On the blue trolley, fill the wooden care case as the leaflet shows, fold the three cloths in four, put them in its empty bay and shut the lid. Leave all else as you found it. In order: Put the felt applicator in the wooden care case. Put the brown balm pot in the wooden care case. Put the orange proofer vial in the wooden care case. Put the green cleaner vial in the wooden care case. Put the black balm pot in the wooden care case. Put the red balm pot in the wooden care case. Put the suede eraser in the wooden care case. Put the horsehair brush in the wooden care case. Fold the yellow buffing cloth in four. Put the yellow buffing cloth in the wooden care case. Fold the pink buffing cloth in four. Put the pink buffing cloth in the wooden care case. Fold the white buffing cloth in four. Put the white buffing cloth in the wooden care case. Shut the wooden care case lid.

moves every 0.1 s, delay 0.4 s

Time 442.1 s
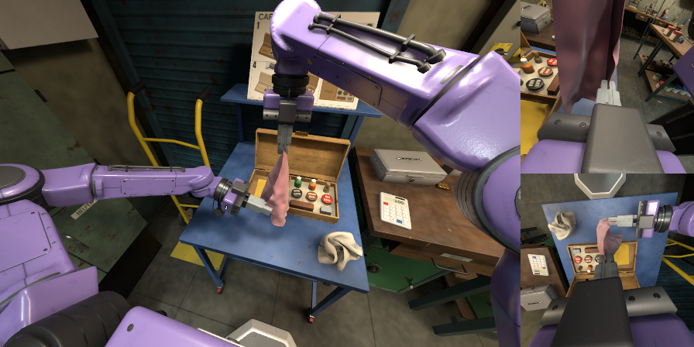C544 R513563335499599490401500515002e557526270 L507605322592528473474493404002e389559298

R503504489501520499500 L486493501504500513500
R503503489501520499500 L486493501504501513500
R503504489501520499500 L486493501504501513500
R504504489501520499500 L486493501504501513500
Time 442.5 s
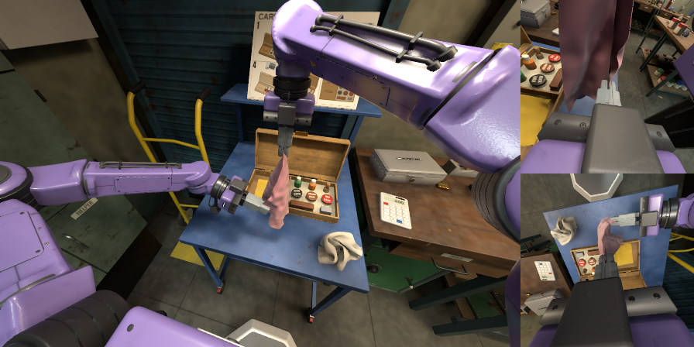C544 R514564333498600490404501528002e559523267 L505604322589537474474493404002e388554295

R504504489500521499500 L486492501504500514500
R504504489500521499500 L485492501504500514500
R504504489500521499500 L485492501505500514500
R504505489501521499500 L485492500505501514500
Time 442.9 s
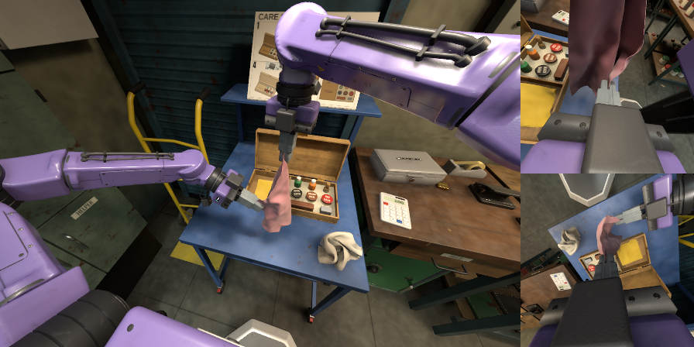C544 R515565329497600492413501550002e562519262 L500601322582551475475494403002e388546291

R504506488501521499500 L485492499505501514500
R504508487501521498500 L486491498504501515500
R505508486501521498500 L486491497504501515500e507482487
R505508486501521499500 L486490497505501515500e505486489
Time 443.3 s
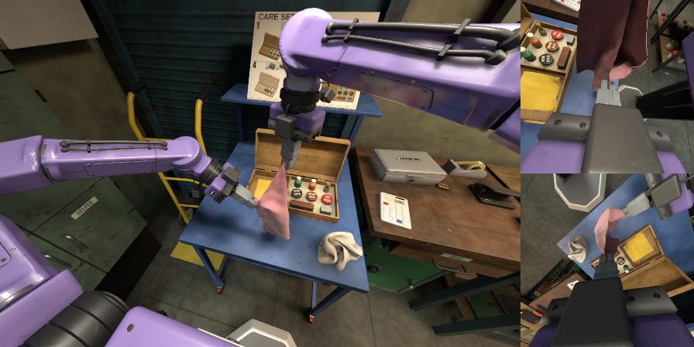C544 R516566326497600493428502570002e563515258 L495599323573565478476495403002e390538286

R505508486501521499500 L485490497505501515500e500495492
R505509487500521499500e505493486 L485490497505501516500e498498496
R505509487500521499500e508496490 L484490498505500516500e498501498
R505509487500521499500e512497492 L484490499505500516500e499500499
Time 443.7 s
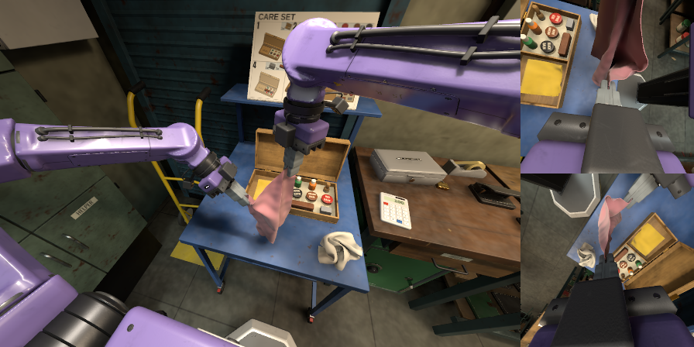C544 R518569321497600496447502585002e563512251 L490596322561577481475496403002e393531282

R505509487501521499500e513498492 L485490499505500515500e501498499
R505509486501521498500e513498493 L485490497505501515500e502497499
R504508485500520498500e513499494 L485490495504501515500e504495499
R503509483499519499500e513500495 L485491494503501515500e505494499
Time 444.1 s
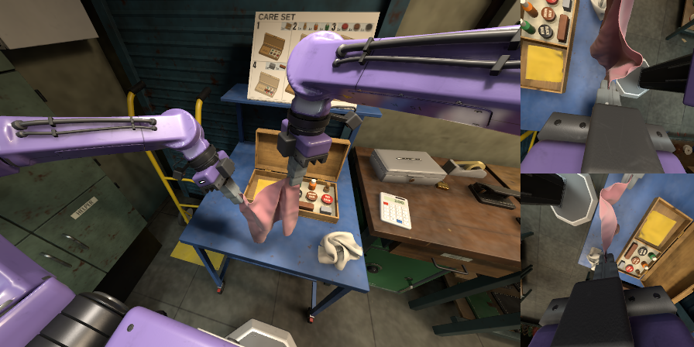C544 R519572317497600497470502595002e566510247 L485592321546588486475497403002e392531280

R501510481496517499500e514501498 L485492491501501515500e507493499
R500511479494515500500e514503500 L485493487498501515500e507492500
R499512477493513500500e515504503 L486493484497502514500e508492500
R498513476493512500500e516505504 L486494483496502514500e508492500
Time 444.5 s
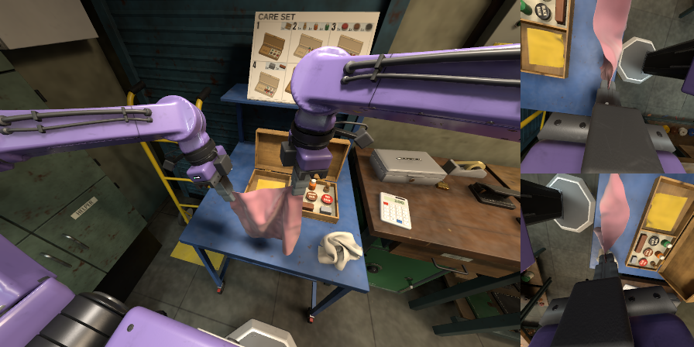C544 R521575312498600498494502600002e570509245 L479589320530595491475498403002e393530280

R498513475492512500500e516506504 L486495483496502514500e508492499
R498513475492511501500e512504502 L486496482495501513500e508493500
R498514476492509501500e508502500 L488499482494501511500e504498503
R497515477492507501500 L489503482493501509500e500504507
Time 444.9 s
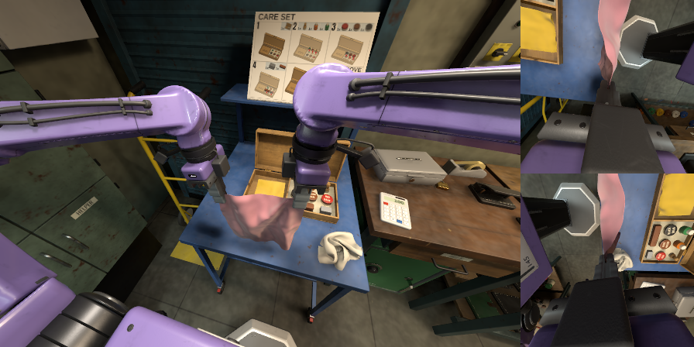C544 R521579305498600492511508599002e575510245 L474586316513599489474493404002e395527279

R496517479492504501500 L491509482493501506500e496511510
R496518480491502502500 L491513482493501504500e493515511
R496519482492501502500 L493517483493500503500e491518513
R497520485493500502500 L494518485493500502500e491520515
